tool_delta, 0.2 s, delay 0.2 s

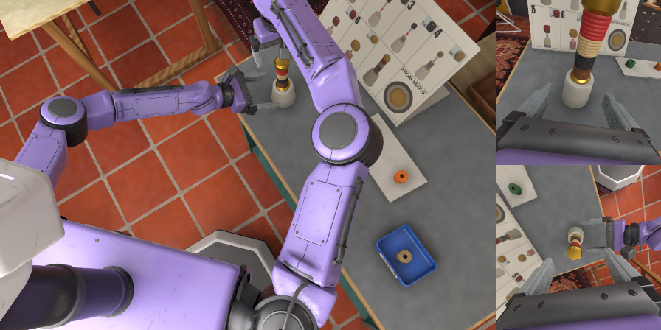R -14 807 524, -1 100 0, -94 -1 -34, 94. L -52 995 522, 83 47 29, 33 0 -94, 94. Base. Camera 1070, -10 95 29, 99 11 0

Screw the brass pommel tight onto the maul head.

R514513465500501500500 L518518439499500500500 B500500500
